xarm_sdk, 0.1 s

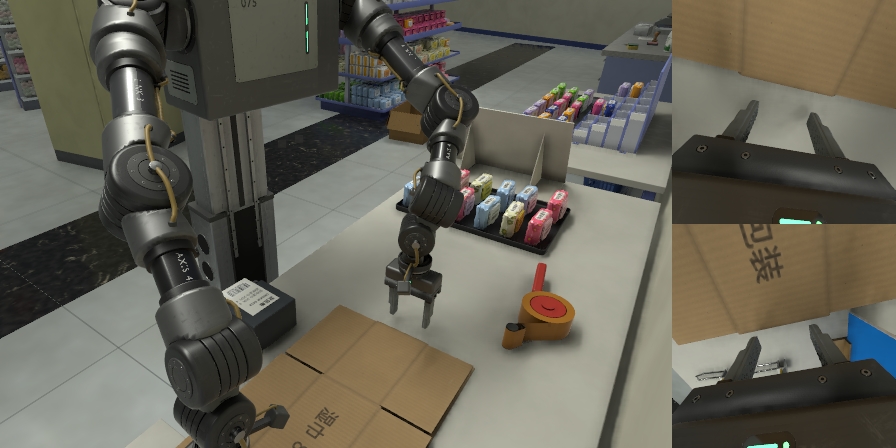R 569 -460 820, 0 0 -100, 98 18 0, 68. L 475 58 811, 0 0 -100, -98 -18 0, 68. Base. Camera 931 -617 1494, -62 61 -49, 70 72 0
right.set_servo_cartesian([568.7, -459.8, 819.9, 180.0, 0.1, 100.3])
right.set_gripper_position(529)
left.set_servo_cartesian([475.0, 58.0, 810.6, -179.7, 0.2, -79.8])
left.set_gripper_position(528)
base.move(0.0, 0.0, 0.0)

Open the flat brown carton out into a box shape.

right.set_servo_cartesian([569.0, -464.0, 812.6, 180.5, 0.1, 99.8])
left.set_servo_cartesian([477.0, 58.4, 811.5, -179.7, 0.1, -79.8])
